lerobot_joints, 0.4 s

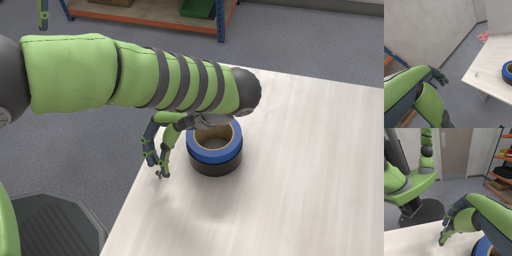R joints 8 32 -14 93 13 87 -104, 471 -360 41, -50 -6 -86, -6 100 -3, 23, tips 15 22 147, 23 60 144, 6 60 143. L joints -59 23 -11 94 -43 58 65, 512 -99 276, 0 0 -100, -100 0 0, 118, tips 15 27 141, 23 -110 144, 6 -110 144. Torso joints 327. Camera 309 -742 688, 33 50 -80, 75 -66 -10
{"right_j1.pos": 8.1, "right_j2.pos": 31.8, "right_j3.pos": -14.2, "right_j4.pos": 92.8, "right_j5.pos": 12.7, "right_j6.pos": 87.0, "right_j7.pos": -104.0, "right_grip.pos": 20, "right_thumb_x.pos": 15.2, "right_thumb_y.pos": 22.0, "right_thumb_z.pos": 146.6, "right_index_x.pos": 22.8, "right_index_y.pos": 60.1, "right_index_z.pos": 143.6, "right_middle_x.pos": 6.0, "right_middle_y.pos": 60.2, "right_middle_z.pos": 143.5, "left_j1.pos": -58.7, "left_j2.pos": 23.3, "left_j3.pos": -10.6, "left_j4.pos": 94.5, "left_j5.pos": -43.1, "left_j6.pos": 57.8, "left_j7.pos": 64.9, "left_grip.pos": 100, "left_thumb_x.pos": 15.1, "left_thumb_y.pos": 27.5, "left_thumb_z.pos": 140.9, "left_index_x.pos": 23.1, "left_index_y.pos": -110.2, "left_index_z.pos": 143.8, "left_middle_x.pos": 6.1, "left_middle_y.pos": -110.3, "left_middle_z.pos": 143.7, "t1.pos": 326.6}

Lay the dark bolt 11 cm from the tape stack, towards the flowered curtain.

{"right_j1.pos": 8.6, "right_j2.pos": 31.9, "right_j3.pos": -14.2, "right_j4.pos": 94.6, "right_j5.pos": 12.5, "right_j6.pos": 85.4, "right_j7.pos": -105.0, "right_grip.pos": 20, "right_thumb_x.pos": 15.2, "right_thumb_y.pos": 21.7, "right_thumb_z.pos": 146.6, "right_index_x.pos": 22.8, "right_index_y.pos": 60.0, "right_index_z.pos": 143.6, "right_middle_x.pos": 6.0, "right_middle_y.pos": 59.8, "right_middle_z.pos": 143.6, "left_j1.pos": -58.7, "left_j2.pos": 23.3, "left_j3.pos": -10.6, "left_j4.pos": 94.5, "left_j5.pos": -43.1, "left_j6.pos": 57.8, "left_j7.pos": 64.9, "left_grip.pos": 100, "left_thumb_x.pos": 15.1, "left_thumb_y.pos": 27.5, "left_thumb_z.pos": 140.9, "left_index_x.pos": 23.1, "left_index_y.pos": -110.2, "left_index_z.pos": 143.8, "left_middle_x.pos": 6.1, "left_middle_y.pos": -110.3, "left_middle_z.pos": 143.7, "t1.pos": 326.6}
